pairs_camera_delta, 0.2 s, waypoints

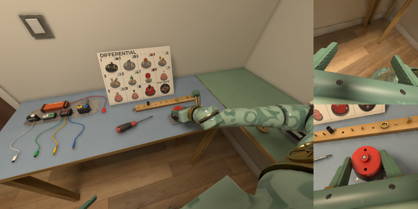R 115 30 604, -31 -8 95, 92 -27 28, 57. L -211 413 471, 45 -15 88, 88 27 -40, 110. Base. Camera 1323, 0 -71 -71

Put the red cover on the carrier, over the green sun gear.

R: position x=+0 y=+4 z=+5 grip=-5 | L: position x=+0 y=+0 z=+0 | base forward=+0 left=+0 turn_left=+0.0
